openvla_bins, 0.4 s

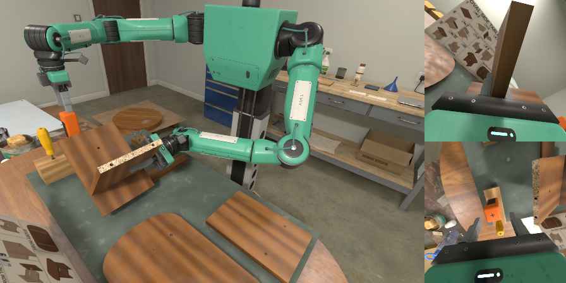R -506 -125 757, -6 85 53, 72 40 -56, 66. L -240 71 654, -64 38 -66, -57 -81 9, 16. Base. Camera 772, 6 -85 -53

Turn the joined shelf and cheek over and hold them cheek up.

123 129 134 128 121 123 153 151 114 146 181 97 183 0 128 128 128
